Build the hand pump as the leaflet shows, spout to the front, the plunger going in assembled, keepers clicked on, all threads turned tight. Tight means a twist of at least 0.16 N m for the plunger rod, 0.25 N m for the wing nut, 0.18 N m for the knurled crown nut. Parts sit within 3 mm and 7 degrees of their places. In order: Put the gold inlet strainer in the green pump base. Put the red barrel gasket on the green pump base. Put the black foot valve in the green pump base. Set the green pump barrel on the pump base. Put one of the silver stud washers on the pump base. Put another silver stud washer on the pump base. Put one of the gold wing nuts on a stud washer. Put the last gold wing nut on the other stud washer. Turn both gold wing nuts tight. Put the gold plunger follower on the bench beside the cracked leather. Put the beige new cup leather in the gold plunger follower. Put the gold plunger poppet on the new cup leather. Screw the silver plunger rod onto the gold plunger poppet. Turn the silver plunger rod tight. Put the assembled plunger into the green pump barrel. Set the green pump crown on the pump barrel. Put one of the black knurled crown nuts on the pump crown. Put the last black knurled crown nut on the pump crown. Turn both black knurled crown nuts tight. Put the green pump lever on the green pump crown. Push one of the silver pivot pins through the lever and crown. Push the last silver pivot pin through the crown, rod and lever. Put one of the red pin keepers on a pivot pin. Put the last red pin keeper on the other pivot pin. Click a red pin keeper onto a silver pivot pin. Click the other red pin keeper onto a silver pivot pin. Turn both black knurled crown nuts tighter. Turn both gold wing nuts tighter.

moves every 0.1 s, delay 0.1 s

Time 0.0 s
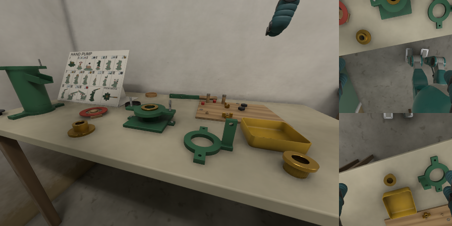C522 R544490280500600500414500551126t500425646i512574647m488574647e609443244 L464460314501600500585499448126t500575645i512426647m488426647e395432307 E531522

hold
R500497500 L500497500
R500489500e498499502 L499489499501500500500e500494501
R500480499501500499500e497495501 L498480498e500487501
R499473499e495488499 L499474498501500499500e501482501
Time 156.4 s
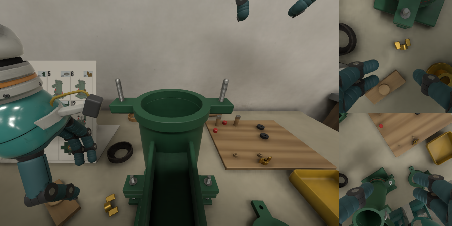C530 R541488310503600500586497448052t500462645i512531646m488531647e600442274 L462552283509599506524503403045t500532645i512470646m488470646e383477264 E500530

R520487496500512503500t500503500i500499500m500499500 L518531498501499499500
R510493498i500502500m500502500 L514522500
L509515501
Rm500502500 L504508500
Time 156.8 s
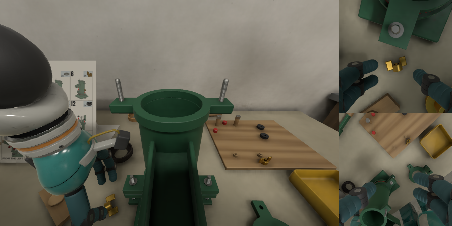C530 R549483309500600500577501436049t500466645i512532646m488531646e608440267 L469564282510599507525504403046t500532645i512469646m488469646e389489267 E500530

L501502500
hold
hold
L499508499500502500500
L499516498500503500500
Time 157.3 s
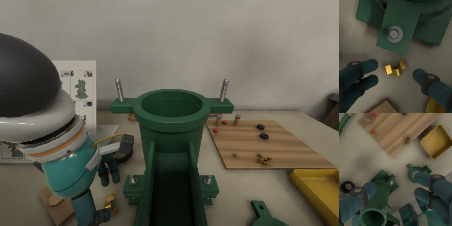C530 R549483309500600500577500437050t500466645i512533646m488533646e608440267 L470566282511599507525504403046t500532645i512469646m488469646e391491267 E500530

L500519498500502500500
L501517500500501500500
L501510500
hold
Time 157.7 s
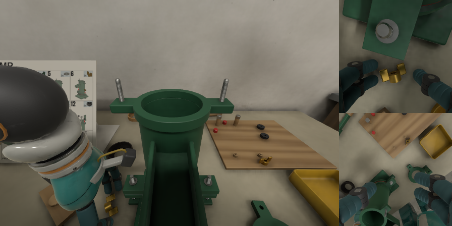C530 R549483309500600500577500437050t500466645i512533646m488533646e608440267 L470573281511599506522504403046t500532645i512469646m488469646e391495267 E500530

L500500500
hold
Lt500496500i500504500m500503500
Lm500504500
Lt500495500i500505500
Lt500495500i500504500m500504500
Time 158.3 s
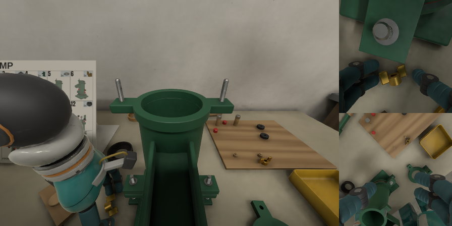C530 R549483309500600500577500437050t500466645i512533646m488533646e608440267 L470574281511599506522504403041t500530645i512471646m488471646e392495267 E500530

Lt500496500i500504500m500504500
Lt500496500i500504500
Lt500496500i500504500m500504500
Lt500496500i500504500m500504500
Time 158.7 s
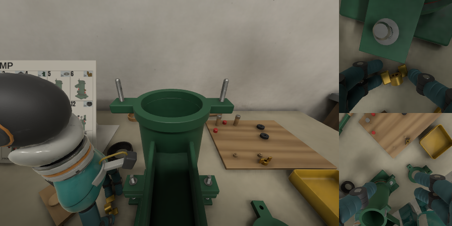C530 R549483309500600500577500437050t500466645i512533646m488533646e608440267 L470574281511599506522504403032t500525645i512476646m488475646e392495267 E500530

Lt500496500i500504500
Lt500496500i500504500m500499500
Lt500496500i500504500
Lt500495500i500504500
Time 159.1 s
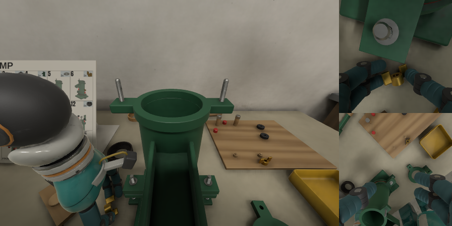C530 R549483309500600500577500437050t500466645i512533646m488533646e608440267 L470574281511599506522504403025t500521645i512480646m488478646e391495267 E500530

Lt500495500i500504500
Lt500495500i500504500
Lt500495500i500504500
Lt500495500i500504500
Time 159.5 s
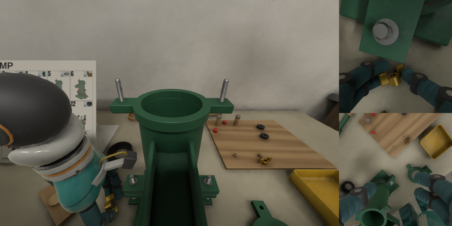C530 R549483309500600500577500437050t500466645i512533646m488533646e608440267 L470574281511599506522504403019t500516646i512485646m488475646e391495267 E500530

Lt500495500i500504500
Lt500495500i500505500
Lt500495500i500505500
Lt500494500i500505500
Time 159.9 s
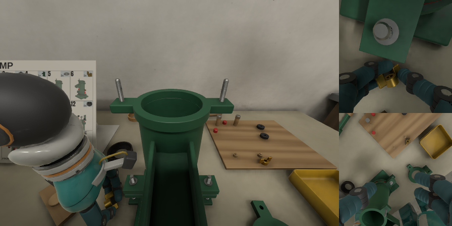C530 R549483309500600500577500437050t500466645i512533646m488533646e608440267 L470574281511599506522504403012t500511646i512489647m488475646e391495267 E500530

Lt500496498i500502499m500502500
Lt500492496i500505497m500506499
Lt500488493i500509495m500510497
hold
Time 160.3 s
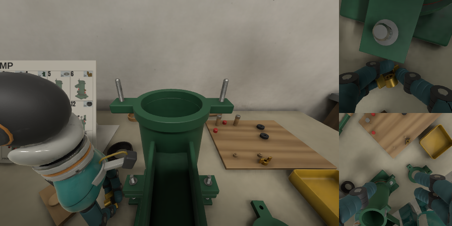C530 R549483309500600500577500437050t500466645i512533646m488533646e608440267 L470573281511599506522504403007t500508645i512490647m488476646e391495267 E500530

Lt500489495i500508497m500509498
Lt500492496i500503500m500508498
Lt500494497i500499501m500507498
hold
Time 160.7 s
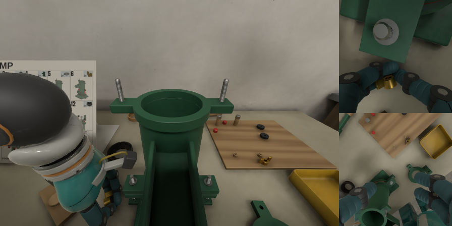C530 R549483309500600500577500437050t500466645i512533646m488533646e608440267 L470574281511599506522504403002t500506644i512496644m488477646e391495267 E500530

Lm500508498
hold
L500500500
L500499500
L500498500
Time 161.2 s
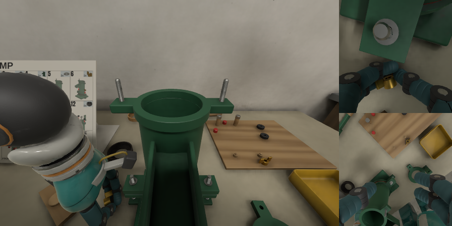C530 R549483309500600500577500437050t500466645i512533646m488533646e608440267 L470573281511599506522504403002t500506644i512496644m488477646e391495267 E500530

hold
L500498500
Li500498501
hold
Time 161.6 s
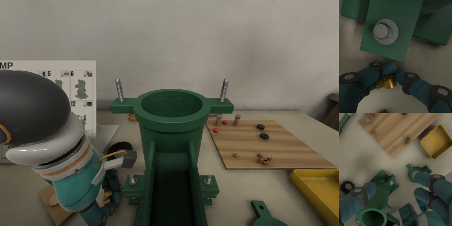C530 R549483309500600500577500437050t500466645i512533646m488533646e608440267 L470573281511599506522504403002t500506644i512495644m488477646e391495267 E500530

hold
L496489501
L492478502501501497500
L490476508505502489500
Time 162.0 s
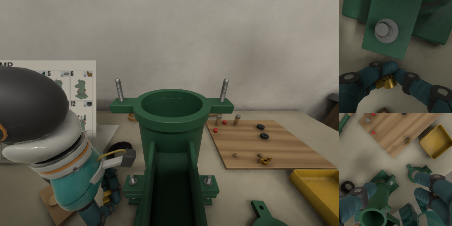C530 R549483309500600500577500437050t500466645i512533646m488533646e608440267 L469571281511599506522504403003t500506644i512495645m488477646e391493267 E500530

L488479514508502481500
L489482517511503477500m500509497
L491486517512504476500
L493490515512504476500t500492497i500500501m500510497
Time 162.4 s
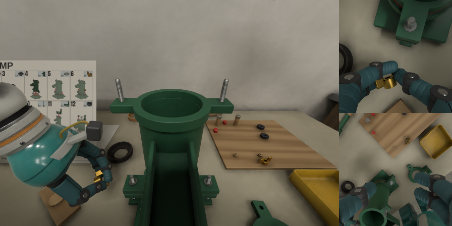C530 R549483309500600500577500437050t500466645i512533646m488533646e608440267 L465560288539590519521511403003t500506644i512495645m488477646e373484250 E500530

L495491513512503475500t500491496m500511497
L498491508513502475500e487491478
L500491504513502476500t500492496
L502491501511502479500t500493497i500499501m500509498
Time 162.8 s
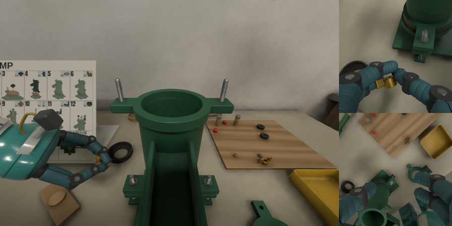C530 R549483309500600500577500437050t500466645i512533646m488533646e608440267 L463556293569565531523522405002t500506644i512495645m488478646e367479241 E500530

L502492501510500483500t500494497i500498501
L503493498509501484500
L506494491510502481500
L509492488513501478500m500510497
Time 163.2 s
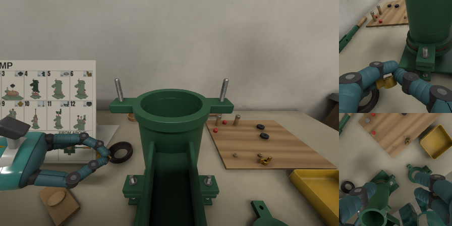C530 R549483309500600500577500437050t500466645i512533646m488533646e608440267 L464552293582542538527529408002t500506644i512495645m488477646e368476244 E500530

L512492484513501476500t500493497i500499501
L514492483513501476500
L520496485513500478500
L527502487511500481500
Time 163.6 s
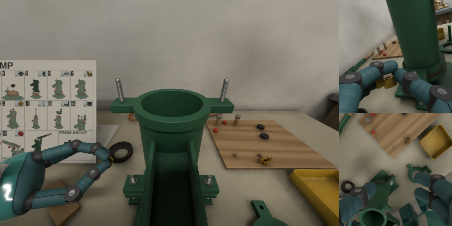C530 R549483309500600500577500437050t500466645i512533646m488533646e608440267 L469548287591504541537535414002t500506645i512495646m488477646e370489243 E500530

L527506492507500488500
L522507497
L513505499
hold
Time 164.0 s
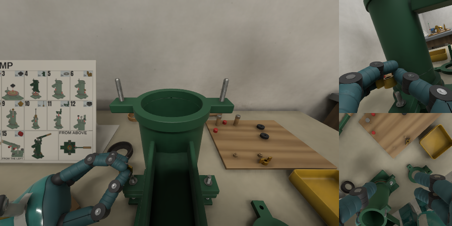C530 R549483309500600500577500437050t500466645i512533646m488533646e608440267 L481550283590483540544537418002t500506645i512495646m488477646e378506244 E500530

hold
hold
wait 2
L500501500
hold
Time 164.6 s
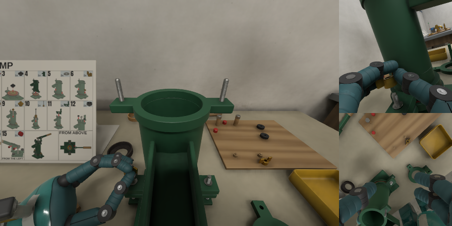C530 R549483309500600500577500437050t500466645i512533646m488533646e608440267 L481550283590483540544537418002t500506645i512495646m488477646e378506244 E500530

hold
hold
L501504501
L502508502
L502506502
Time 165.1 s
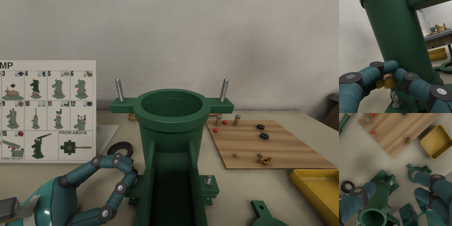C530 R549483309500600500577500437050t500466645i512533646m488533646e608440267 L481551283590483540544537418002t500506645i512495646m488477646e378507244 E500530

hold
hold
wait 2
L500501499
L500502499
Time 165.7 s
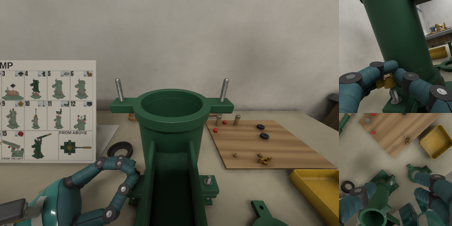C530 R549483309500600500577500437050t500466645i512533646m488533646e608440267 L482552284590483540544537418002t500506645i512495646m488477646e379508245 E500530

L500503500
L500503500
hold
L499503499
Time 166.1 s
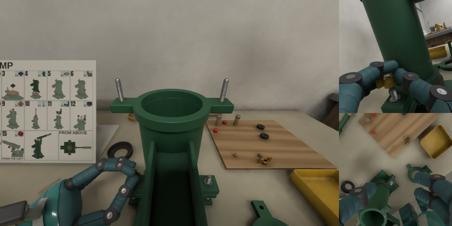C530 R549483309500600500577500437050t500466645i512533646m488533646e608440267 L482554283590483540544537418002t500506645i512495646m488477646e379509245 E500530

L499503500
L499503500
L500503500
L500502499
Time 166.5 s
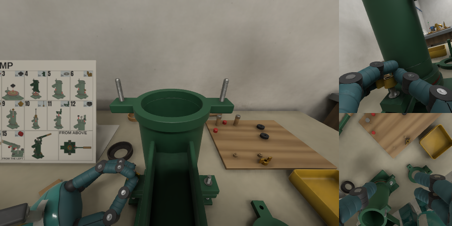C530 R549483309500600500577500437050t500466645i512533646m488533646e608440267 L482555283590483540544537418002t500506645i512495646m488477646e380509244 E500530

hold
hold
Lt500495498m500507498
Lt500498499i500499500m500503499
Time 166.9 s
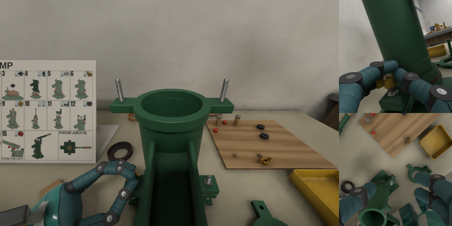C530 R549483309500600500577500437050t500466645i512533646m488533646e608440267 L482555283590483540544537418002t500506645i512495646m488477646e380510244 E500530

Lt500501500m500499500
Lt500502500i500498500m500498500
Lt500503500i500496500m500497500
Lt500504500i500495500m500496500
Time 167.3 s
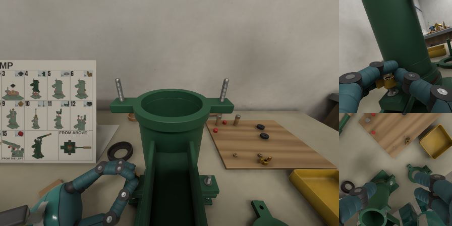C530 R549483309500600500577500437050t500466645i512533646m488533646e608440267 L482555283590483540544537418005t500507645i512495646m488476646e380510244 E500530

Lt500517500i500483500m500488500
Lt500521500i500479501m500485500
Lm500489500
Lm500497501
